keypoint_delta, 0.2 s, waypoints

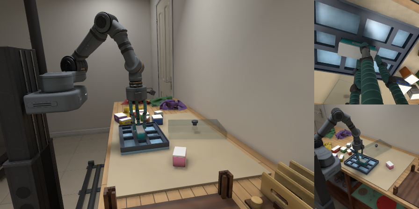R -101 320 911, 2 100 0, -95 2 31, 42. Base. Camera 396, -1 23 97, 100 3 0

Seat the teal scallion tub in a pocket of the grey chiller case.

R501502500508499495488499500 B500499500
